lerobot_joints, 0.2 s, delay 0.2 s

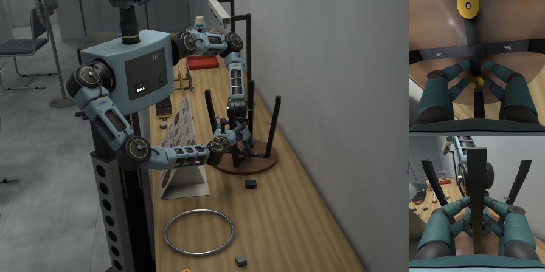R joints 42 5 -85 72 -29 39 158, 300 249 219, -31 95 0, 95 31 1, 15, tips 19 -15 131, 19 16 130, -19 16 130, -19 -16 130. L joints 25 80 -75 121 -133 60 66, 269 346 45, -2 9 -100, 98 21 0, 22, tips 19 19 131, 19 -19 131, -19 -21 131, -19 21 131. Torso joints 810. Base. Camera 1266 -1073 1025, -57 68 -46, 78 62 -5
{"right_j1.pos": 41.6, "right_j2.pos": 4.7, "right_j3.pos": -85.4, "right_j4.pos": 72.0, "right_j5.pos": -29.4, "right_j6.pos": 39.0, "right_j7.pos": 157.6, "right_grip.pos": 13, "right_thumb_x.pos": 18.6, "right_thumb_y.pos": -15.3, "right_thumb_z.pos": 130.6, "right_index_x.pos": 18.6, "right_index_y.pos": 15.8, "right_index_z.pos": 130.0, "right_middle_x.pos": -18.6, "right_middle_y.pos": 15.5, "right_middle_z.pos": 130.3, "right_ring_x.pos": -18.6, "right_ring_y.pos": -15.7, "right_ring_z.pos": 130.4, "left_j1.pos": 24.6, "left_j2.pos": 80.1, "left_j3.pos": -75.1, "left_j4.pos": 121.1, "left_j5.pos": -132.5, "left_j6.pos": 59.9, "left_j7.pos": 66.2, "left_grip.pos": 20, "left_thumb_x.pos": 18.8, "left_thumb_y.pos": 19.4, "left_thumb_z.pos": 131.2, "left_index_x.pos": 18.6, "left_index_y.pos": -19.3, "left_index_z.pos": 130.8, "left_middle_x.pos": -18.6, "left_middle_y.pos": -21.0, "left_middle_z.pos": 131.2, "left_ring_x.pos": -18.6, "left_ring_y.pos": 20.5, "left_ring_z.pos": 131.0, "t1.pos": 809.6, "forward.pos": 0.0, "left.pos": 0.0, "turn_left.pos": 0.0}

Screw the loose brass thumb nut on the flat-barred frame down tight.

{"right_j1.pos": 41.6, "right_j2.pos": 4.7, "right_j3.pos": -85.4, "right_j4.pos": 72.0, "right_j5.pos": -29.4, "right_j6.pos": 38.9, "right_j7.pos": 157.7, "right_grip.pos": 0, "right_thumb_x.pos": 18.6, "right_thumb_y.pos": -6.7, "right_thumb_z.pos": 127.5, "right_index_x.pos": 18.6, "right_index_y.pos": 4.2, "right_index_z.pos": 125.2, "right_middle_x.pos": -18.6, "right_middle_y.pos": 1.9, "right_middle_z.pos": 124.5, "right_ring_x.pos": -18.6, "right_ring_y.pos": -3.7, "right_ring_z.pos": 126.1, "left_j1.pos": 20.5, "left_j2.pos": 79.9, "left_j3.pos": -70.5, "left_j4.pos": 120.6, "left_j5.pos": -126.3, "left_j6.pos": 60.1, "left_j7.pos": 121.3, "left_grip.pos": 13, "left_thumb_x.pos": 18.8, "left_thumb_y.pos": 15.5, "left_thumb_z.pos": 130.8, "left_index_x.pos": 18.6, "left_index_y.pos": -15.3, "left_index_z.pos": 130.8, "left_middle_x.pos": -18.6, "left_middle_y.pos": -18.5, "left_middle_z.pos": 130.4, "left_ring_x.pos": -18.6, "left_ring_y.pos": 15.4, "left_ring_z.pos": 131.0, "t1.pos": 809.5, "forward.pos": 0.1, "left.pos": 0.0, "turn_left.pos": 0.0}
